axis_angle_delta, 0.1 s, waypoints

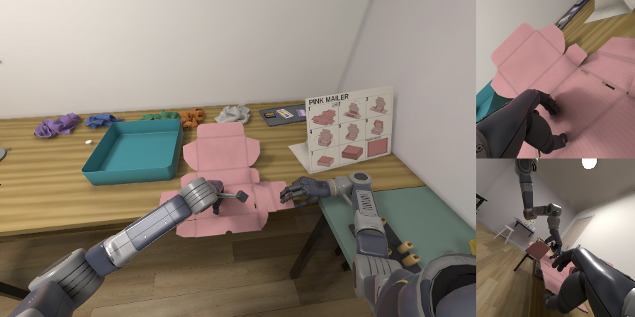R 465 -266 17, 10 68 -72, 11 72 69, 54, tips 15 12 124, 24 81 126, 7 81 125, -10 40 67, -21 39 60. L 504 -16 17, 0 -1 -100, -98 22 0, 43, tips 15 -17 124, 23 -74 125, 6 -76 125, -10 -40 66, -21 -39 59. Base. Head -10 43. Camera 113 -17 603, 71 -13 -69, -18 -98 0

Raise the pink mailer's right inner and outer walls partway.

right position: 0.5 3.0 5.0; rotation: -0.73 0.18 -0.66 2.2; gripper: 5.3; thumb: 0.0 0.0 0.0; index: 0.0 0.0 -0.1; middle: 0.0 0.0 0.1; ring: 0.0 0.0 0.0; little: 0.0 0.0 0.0
left position: -0.5 0.3 -1.6; rotation: 0.38 0.92 0.08 1.9; gripper: 3.9; thumb: 0.1 -0.3 0.0; index: 0.0 0.1 -0.1; middle: 0.0 0.2 0.1; ring: 0.0 0.0 0.0; little: 0.0 0.0 0.0
base: 0.0 0.0 0.0
head: -0.9 0.2
